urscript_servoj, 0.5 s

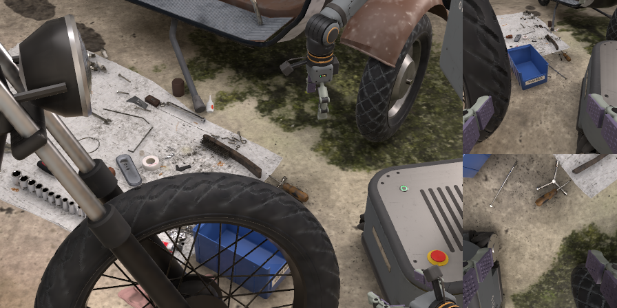R joints -35 76 122 60 -67 34, 312 -365 345, 0 0 -100, 0 -100 0, 106. L joints -40 55 98 137 -56 61, 310 250 351, 32 -87 -37, -94 -34 0, 106. Torso joints 263. Camera 784 1182 1576, -12 -74 -66, -99 17 -1
servoj([-0.6075, 1.3339, 2.1261, 1.0445, -1.1772, 0.5872]) # right
rq_move(0) # right
servoj([-0.6990, 0.9684, 1.7071, 2.3974, -0.9691, 1.0650]) # left
rq_move(0) # left
set_torso([0.263])

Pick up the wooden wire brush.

servoj([-0.5821, 1.2461, 2.0758, 0.9652, -1.1773, 0.5992]) # right
rq_move(36) # right
servoj([-0.6966, 1.0570, 1.7830, 2.3625, -0.9393, 1.1175]) # left
rq_move(36) # left
